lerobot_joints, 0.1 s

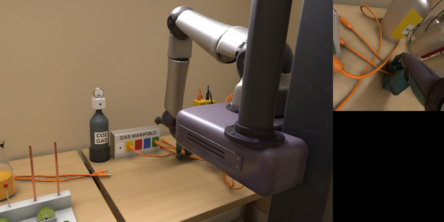R joints 2 73 -3 94 90 -32 -21, 519 -139 781, 1 0 -100, 26 -97 0, 9, tips 18 30 106, 18 65 108, 6 43 75, -10 40 67, -22 39 59. Torso joints 813. Base. Camera -303 462 1253, 83 -50 -25, -51 -86 4
{"j1.pos": 1.9, "j2.pos": 73.3, "j3.pos": -3.3, "j4.pos": 93.8, "j5.pos": 89.9, "j6.pos": -31.8, "j7.pos": -21.0, "grip.pos": 9, "thumb_x.pos": 17.6, "thumb_y.pos": 29.8, "thumb_z.pos": 106.5, "index_x.pos": 17.5, "index_y.pos": 64.6, "index_z.pos": 107.6, "middle_x.pos": 6.1, "middle_y.pos": 43.2, "middle_z.pos": 74.5, "ring_x.pos": -10.0, "ring_y.pos": 39.7, "ring_z.pos": 66.5, "little_x.pos": -21.5, "little_y.pos": 39.1, "little_z.pos": 59.4, "t1.pos": 813.1, "forward.pos": 0.0, "left.pos": 0.0, "turn_left.pos": 0.0}

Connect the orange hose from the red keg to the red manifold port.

{"j1.pos": 1.9, "j2.pos": 74.1, "j3.pos": -3.3, "j4.pos": 93.2, "j5.pos": 89.6, "j6.pos": -31.7, "j7.pos": -20.6, "grip.pos": 10, "thumb_x.pos": 17.7, "thumb_y.pos": 29.7, "thumb_z.pos": 106.5, "index_x.pos": 17.3, "index_y.pos": 64.6, "index_z.pos": 107.6, "middle_x.pos": 6.1, "middle_y.pos": 43.3, "middle_z.pos": 74.8, "ring_x.pos": -10.0, "ring_y.pos": 39.7, "ring_z.pos": 66.6, "little_x.pos": -21.3, "little_y.pos": 39.1, "little_z.pos": 59.2, "t1.pos": 813.1, "forward.pos": 0.0, "left.pos": 0.0, "turn_left.pos": 0.0}
